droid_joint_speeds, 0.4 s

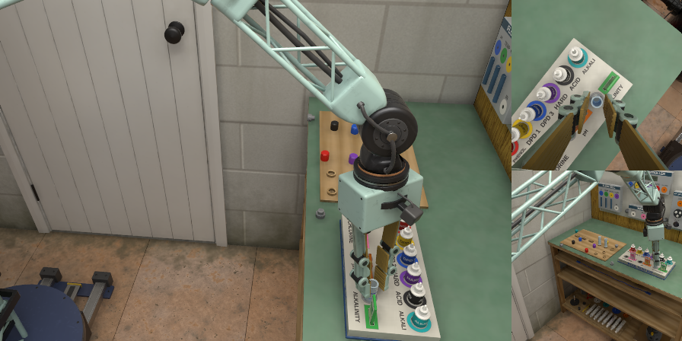R joints 2 64 67 -12 44 65, 1046 -89 80, 9 -14 -99, -86 -51 0, 29. Torso joints 221. Camera 887 -667 821, -9 76 -64, 99 11 0

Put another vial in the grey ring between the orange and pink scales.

[-0.03, -0.08, 0.00, 0.01, 0.08, 0.01, 0.83, 0.000]
